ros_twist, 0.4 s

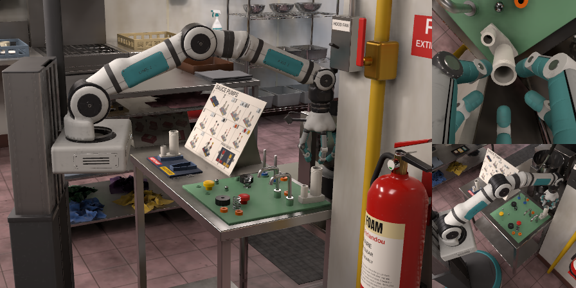R 760 98 159, 0 0 -100, 93 36 0, 52, tips 0 -34 147, 32 -10 146, 20 28 146, -20 27 146, -32 -10 147. Base. Camera 297 -1760 756, 7 96 -28, 100 -7 0

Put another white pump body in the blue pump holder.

twist: {linear: {x: -0.002, y: 0.001, z: -0.131}, angular: {x: 0.00, y: 0.00, z: 0.02}}
gripper: {position: 0.048}
thumb: {thumb_x: 0.000, thumb_y: 0.009, thumb_z: 0.000}
index: {index_x: -0.006, index_y: 0.002, index_z: 0.000}
middle: {middle_x: -0.004, middle_y: -0.007, middle_z: 0.000}
ring: {ring_x: 0.006, ring_y: -0.006, ring_z: 0.000}
little: {little_x: 0.008, little_y: 0.001, little_z: 0.000}
cmd_vel: {linear: {x: 0.000, y: 0.000}, angular: {z: 0.000}}
